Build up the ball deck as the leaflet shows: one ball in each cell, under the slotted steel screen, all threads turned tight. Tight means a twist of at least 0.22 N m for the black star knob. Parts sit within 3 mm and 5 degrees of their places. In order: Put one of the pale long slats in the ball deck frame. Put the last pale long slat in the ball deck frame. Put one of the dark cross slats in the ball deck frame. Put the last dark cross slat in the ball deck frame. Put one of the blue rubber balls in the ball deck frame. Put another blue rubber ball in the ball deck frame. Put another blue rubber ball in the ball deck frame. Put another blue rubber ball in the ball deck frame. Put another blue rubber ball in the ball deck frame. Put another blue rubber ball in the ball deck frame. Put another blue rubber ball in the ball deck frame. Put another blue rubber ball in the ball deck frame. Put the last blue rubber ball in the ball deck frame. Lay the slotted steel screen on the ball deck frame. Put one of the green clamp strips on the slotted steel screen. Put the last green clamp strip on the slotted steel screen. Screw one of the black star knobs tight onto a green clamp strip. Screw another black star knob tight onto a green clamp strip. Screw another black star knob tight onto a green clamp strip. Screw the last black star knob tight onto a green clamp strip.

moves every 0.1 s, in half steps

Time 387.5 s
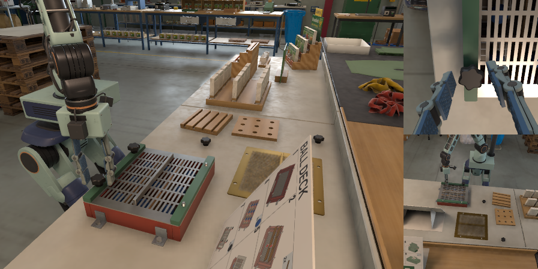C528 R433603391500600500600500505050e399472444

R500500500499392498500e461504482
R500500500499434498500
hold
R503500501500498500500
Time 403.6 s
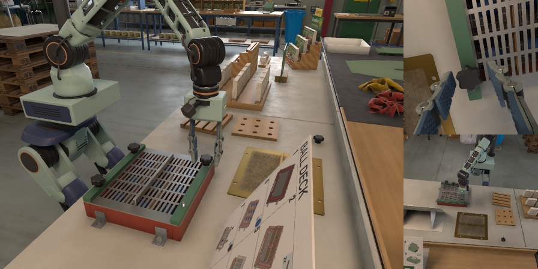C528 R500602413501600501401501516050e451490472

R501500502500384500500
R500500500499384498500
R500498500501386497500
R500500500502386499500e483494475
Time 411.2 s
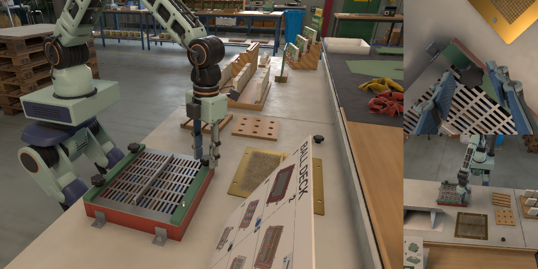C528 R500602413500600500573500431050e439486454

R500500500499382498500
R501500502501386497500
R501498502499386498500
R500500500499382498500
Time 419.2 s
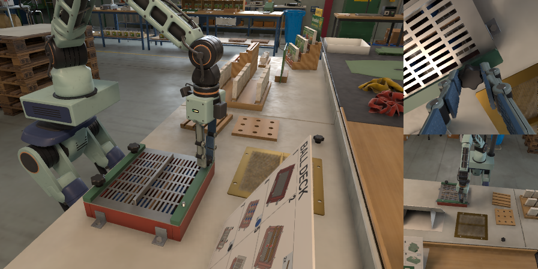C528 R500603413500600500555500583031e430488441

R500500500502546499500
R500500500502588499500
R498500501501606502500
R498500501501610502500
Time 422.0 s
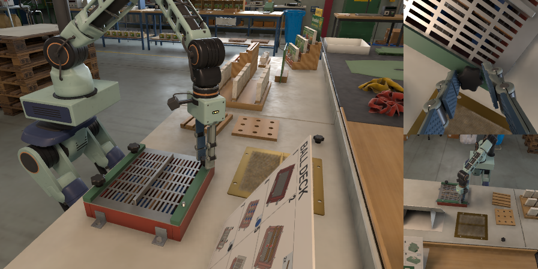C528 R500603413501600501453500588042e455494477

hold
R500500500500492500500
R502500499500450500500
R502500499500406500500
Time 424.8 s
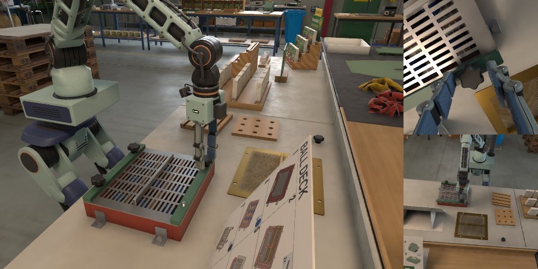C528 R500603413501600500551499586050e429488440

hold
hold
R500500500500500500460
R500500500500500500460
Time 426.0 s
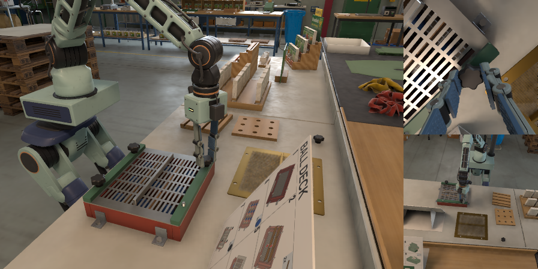C528 R500603413501600500583499556031e431487442

R498502501501610502500
R498502501501610502500
R497502499503612501500
R497502499503612501500
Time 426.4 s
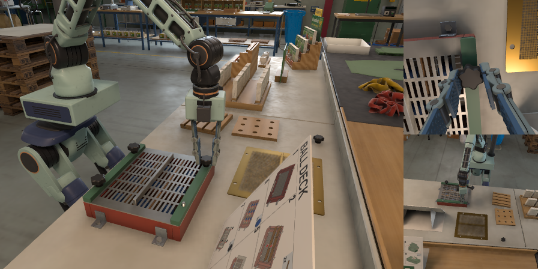C528 R500603413502600500597498476031e434486448

R497502499502610504500
R497502499502612504500
R497502499502614504500
R496502500502612504500
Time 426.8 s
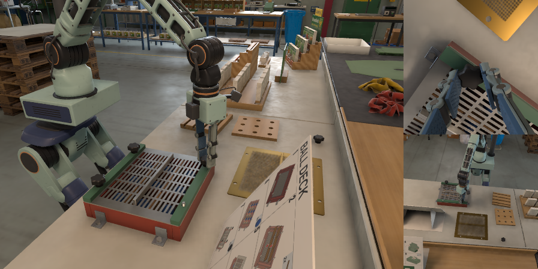C528 R501603413502600500547499412031e438485454

R496502500504610503500
R496502500504614503500
R496502500504612503500
R496502500504610503500
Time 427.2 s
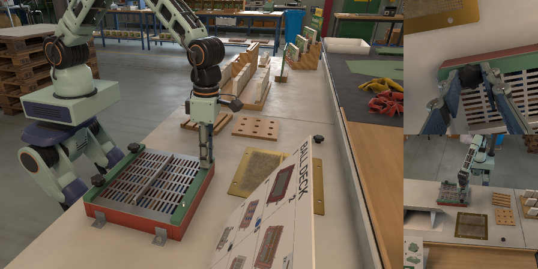C528 R501603413502600500465500406031e442486460

R496502500504612503500
R496502500503610501500
R496502500501612502500
R496502500501612502500
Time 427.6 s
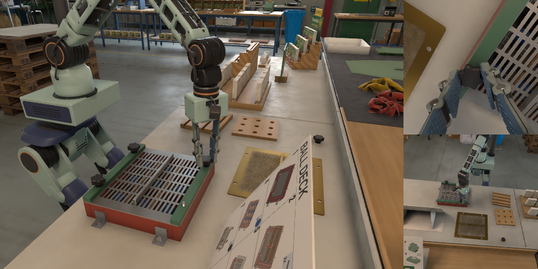C528 R501603413501600500407501464031e446487466

R493502499503614501500
R493504499503610501500
R495504498502610504500e526518529
R495504498502612504500
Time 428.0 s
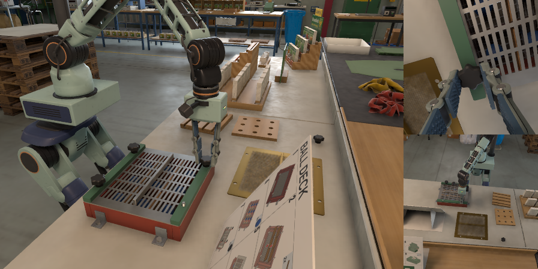C528 R501603413502600500411501545031e451490471

R495504498502608504500
R495504498502592504500
R495504498502570504500
R495504498501540502500
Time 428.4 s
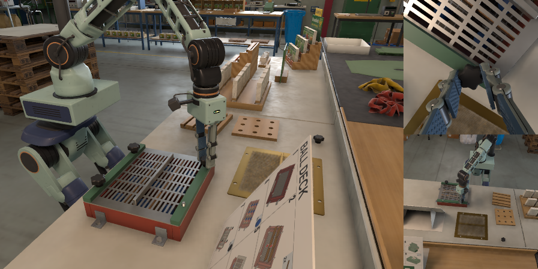C528 R501603413502600501451500587031e454492476

hold
hold
R495502498499504503517
hold
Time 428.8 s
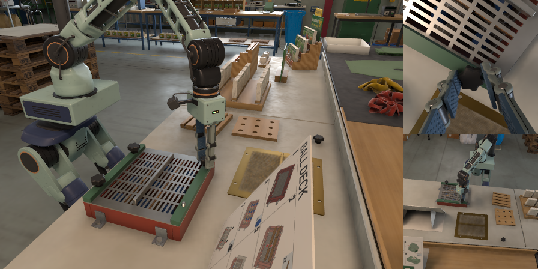C528 R500603413501600500454500589038e455493476

R498502501
hold
hold
hold
R500476500
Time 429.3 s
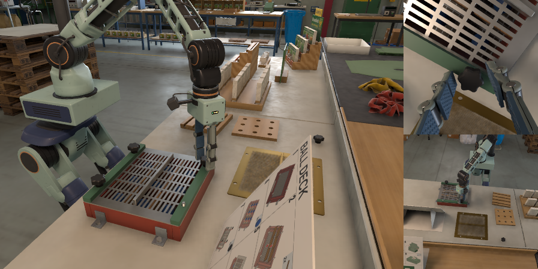C528 R500603413501600500454500589048e455493476

R505452504500496500500
R524444526499478498500
R550454553498454496500
R570476576495434496500
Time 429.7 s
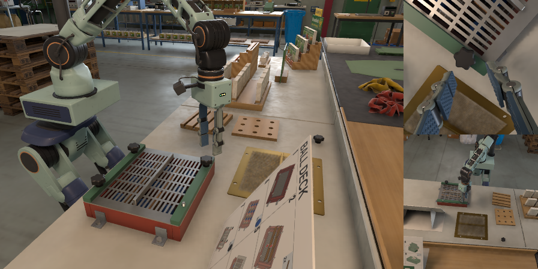C528 R505593419502600500439502579048e451488480

R581496589495424494500
R587504595493420495500
R584504594491420496500
R584504594491420496500e516518532
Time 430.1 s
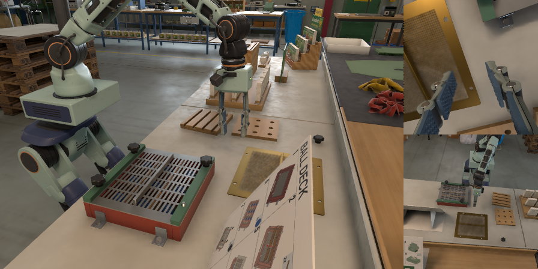C528 R524592439507600496405508531048e453488487

R586504593492420497500
R587504595489420497500
R584504594489420497500
R584504594489420497500
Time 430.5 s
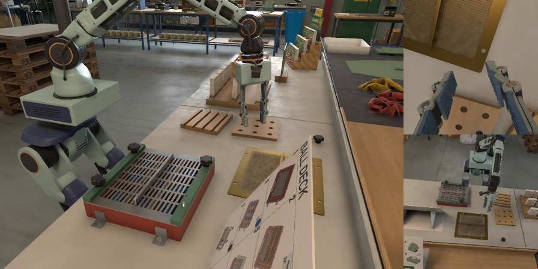C528 R542593459511599494405509471048e457495493

R587504595487420497500
R585504591486422498500
R577504584486428498500
R561504568490444498500
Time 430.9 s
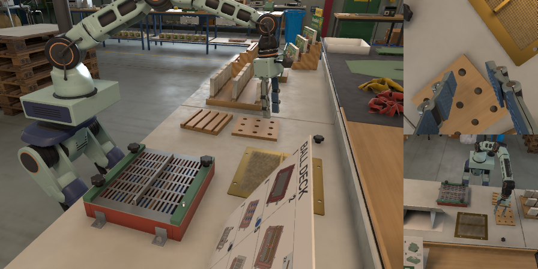C528 R560594478516598491437503422048e465507497

R544502547492462497500
R525500523496478497500
hold
hold
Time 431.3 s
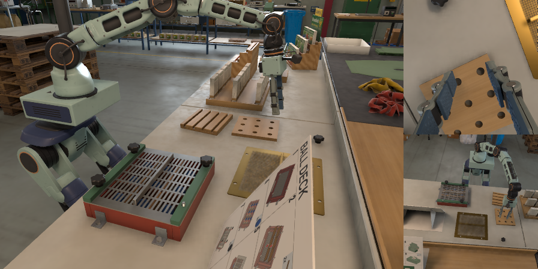C528 R566594485518598490453500412048e467513498

hold
B501500500
B509500500
B523500500
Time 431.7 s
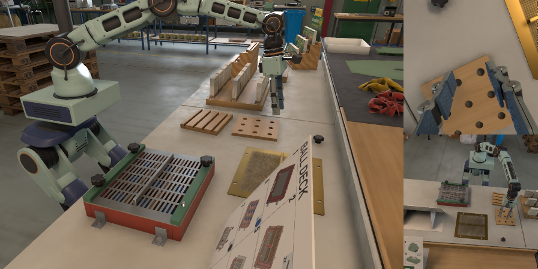C528 R567594484518598491453501412048e468512498

R502504499 B539500500
B550501499
B554501499
B552501500
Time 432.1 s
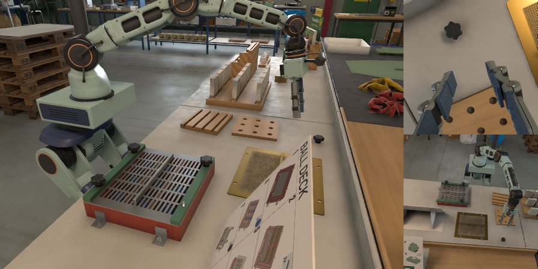C528 R586594478518598491452501412048e487512492

B545500500
B531500500
B514500500
hold
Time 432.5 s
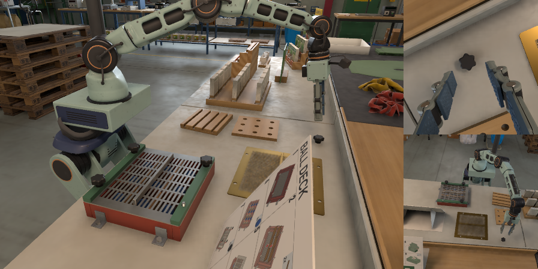C528 R600595473518598491452501412048e501513487

hold
hold
hold
hold
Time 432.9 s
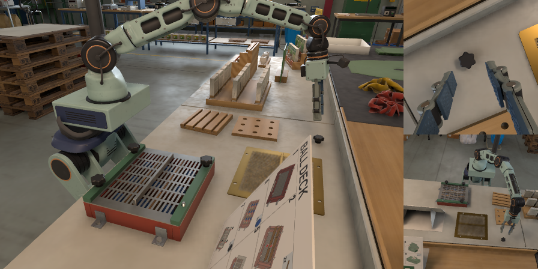C528 R599594474518598491452501412048e500512487

R503520501499500498500
R508544503
R511564503498502496500
R513568503497502495500
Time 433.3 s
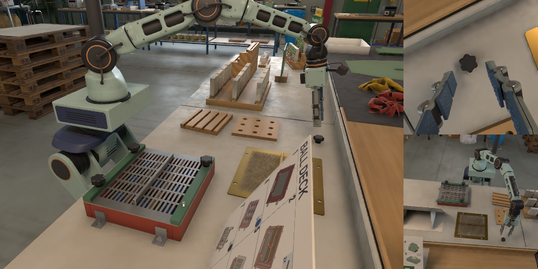C528 R601602474519598490452501412048e502516488

R511564503
R512556501498500496500
R510548497
R507538496
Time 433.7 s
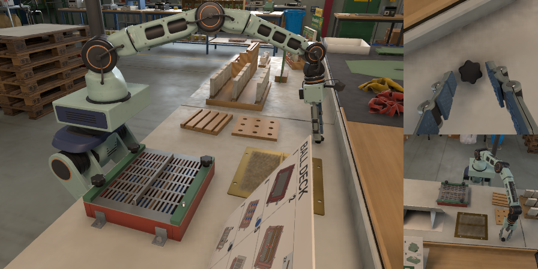C528 R603615474521597488452500412048e504523489

R505520497500500500500
R502506499
hold
R499500498500500500460
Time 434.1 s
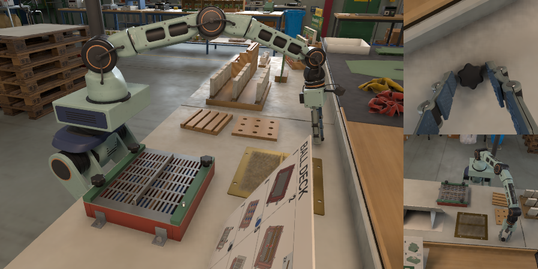C528 R604618474521597488452500413048e505526488

R500500500500500500460
R500500500500500500460
R500500500500500500462
hold
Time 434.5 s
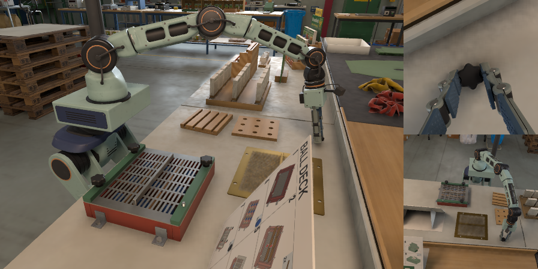C528 R604618474521597488452500412031e505526488

hold
hold
hold
R500478500
R500452500
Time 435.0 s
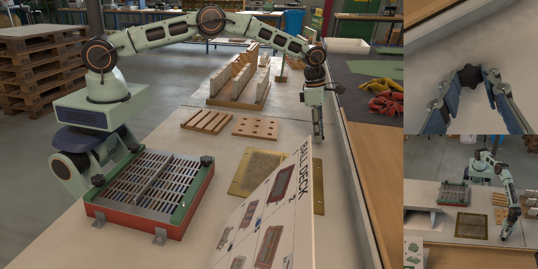C528 R604615474522597488452500413031e504525488

R500428500
R499420498
R485416488499492503500
R467422470498480505500
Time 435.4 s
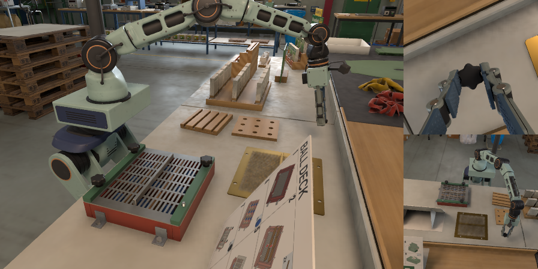C528 R602597472521597489456499410031e501515487

R440452448499468507500
R418480432498456510500
R407496424499450512500
R407498424499448512500
